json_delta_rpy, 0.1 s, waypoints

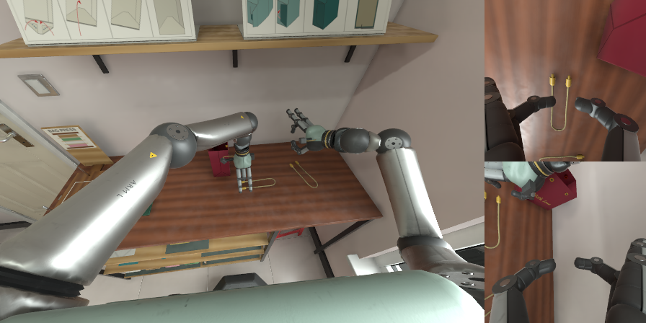R 621 -253 285, 71 49 -50, 55 5 83, 26, tips 0 -23 129, 23 100 131, 0 21 130, -23 100 131. L 598 -50 78, -7 0 -100, 100 6 -7, 26, tips 0 23 129, 23 -102 129, 0 -21 130, -23 -102 129. Base. Camera 134 -9 722, 65 -6 -76, -9 -100 0

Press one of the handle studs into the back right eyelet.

{"right": {"position": {"x": -0.2, "y": -0.8, "z": 0.0}, "rotation": {"roll": 0.1, "pitch": 0.0, "yaw": 0.0}, "thumb": {"thumb_x": 0.0, "thumb_y": 0.3, "thumb_z": -0.1}, "index": {"index_x": 0.0, "index_y": 3.6, "index_z": -3.6}, "middle": {"middle_x": 0.0, "middle_y": 0.3, "middle_z": 0.1}, "ring": {"ring_x": 0.0, "ring_y": 3.6, "ring_z": -3.6}}, "left": {"position": {"x": 2.2, "y": -5.0, "z": -7.2}, "rotation": {"roll": -0.1, "pitch": 0.0, "yaw": -0.1}, "grip": 0.22, "thumb": {"thumb_x": 0.0, "thumb_y": 0.0, "thumb_z": -0.2}, "index": {"index_x": 0.0, "index_y": 0.1, "index_z": -0.7}, "middle": {"middle_x": 0.0, "middle_y": -0.3, "middle_z": 0.1}, "ring": {"ring_x": 0.0, "ring_y": 0.1, "ring_z": -0.7}}, "base": {"forward": -0.1, "left": 0.4, "turn_left": 0.0}}
